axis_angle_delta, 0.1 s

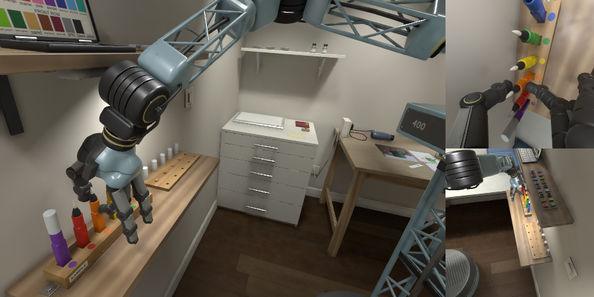R 902 42 115, 44 -13 -89, -87 20 -45, 25, tips 0 -27 176, 30 115 164, 0 22 177, -30 116 164. Base. Camera 643 451 443, -3 -91 -41, -100 0 7

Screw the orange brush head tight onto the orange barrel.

position: -0.1 0.1 0.0; rotation: -0.43 0.13 0.89 21.4; gripper: 2.6; thumb: 0.0 0.0 0.0; index: 0.0 0.7 -0.6; middle: 0.0 0.0 0.0; ring: 0.0 0.7 -0.6
base: 0.0 0.0 0.0
